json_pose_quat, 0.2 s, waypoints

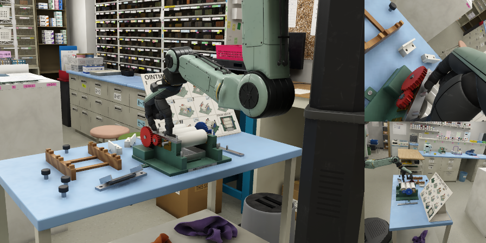R 416 -229 118, -9 -17 -98, 90 -44 0, 39, tips 19 17 149, 19 97 150, 8 52 86, -14 48 76. Base. Camera -135 867 420, 39 -89 -22, -92 -40 2
{"arm": {"position": [0.416, -0.229, 0.118], "rotation": [0.049, 0.846, 0.525, -0.082], "gripper": 0.039, "thumb": [0.019, 0.017, 0.149], "index": [0.019, 0.097, 0.150], "middle": [0.008, 0.052, 0.086], "ring": [-0.014, 0.048, 0.076]}, "base": [0.000, 0.000, 0.000]}

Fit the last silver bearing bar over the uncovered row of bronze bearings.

{"arm": {"position": [0.414, -0.234, 0.141], "gripper": 0.038, "thumb": [0.019, 0.016, 0.149], "index": [0.019, 0.095, 0.150], "middle": [0.008, 0.052, 0.089], "ring": [-0.014, 0.049, 0.079]}}
